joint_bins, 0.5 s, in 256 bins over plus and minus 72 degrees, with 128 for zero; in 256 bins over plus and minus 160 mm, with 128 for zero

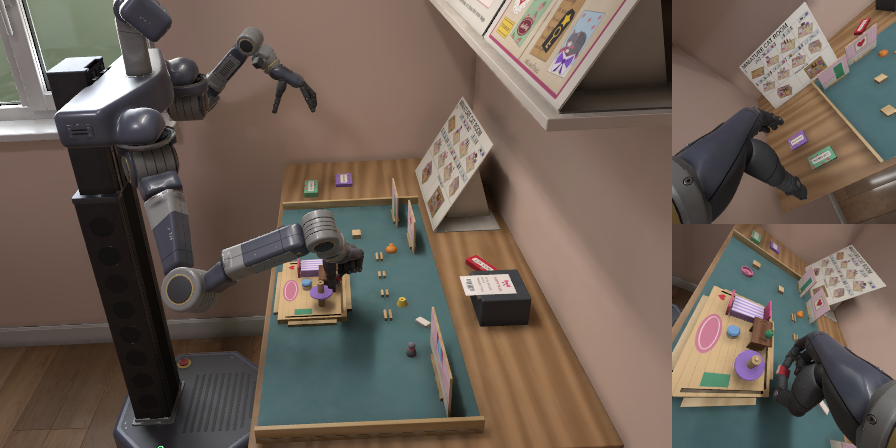R joints 61 50 -53 82 77 -96 -61, 479 -301 900, 0 2 -100, 39 92 2, 4, tips 18 33 106, 18 59 108, 7 44 65, -10 42 58, -22 41 52. L joints 91 77 -48 119 83 -98 19, 367 367 1091, 0 0 -100, -100 0 0, 96, tips 15 12 123, 21 -106 124, 4 -106 125, -13 -107 122, -28 -104 102. Torso joints 560. Base. Camera 479 -1437 1697, 0 87 -49, 100 -2 -4

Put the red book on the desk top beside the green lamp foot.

116 124 121 140 133 124 125 0 128 128 128 128 128 128 128 128 128 128 128 128 128 128 128 128 128 128 128 128 128 128 255 128 128 128 128 128 128 128 128 128 128 128 128 128 128 128 128 128 128 128
